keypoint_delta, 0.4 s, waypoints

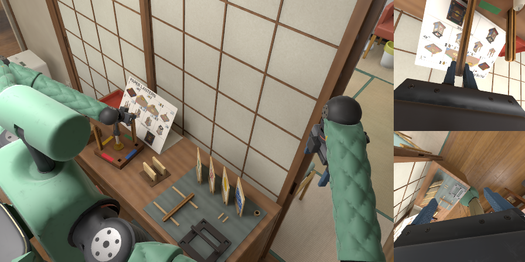R 373 711 569, 0 100 0, 9 0 -100, 110. L -299 1122 1203, 34 63 69, -89 0 45, 17. Camera 1392, 3 71 70, 100 -4 0

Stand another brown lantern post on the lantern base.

R500500500500500501500500501 L486540510539490489506489501
